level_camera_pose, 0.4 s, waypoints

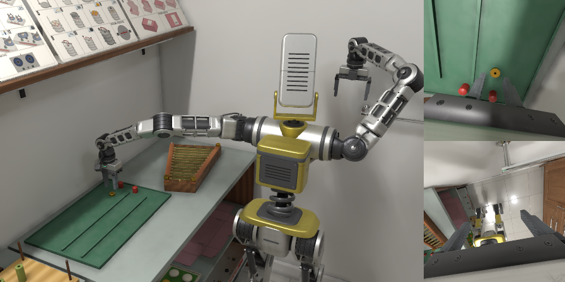R 577 526 1575, 0 100 0, 90 0 -44, 110. L -449 895 1475, 0 100 0, -90 0 44, 38. Base. Camera 960, 0 42 91, 100 1 0
R644631644500600500590500456110 L388724619500600500410500544038 B500500500

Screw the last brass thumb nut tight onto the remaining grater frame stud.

L387733619500600500410500544038
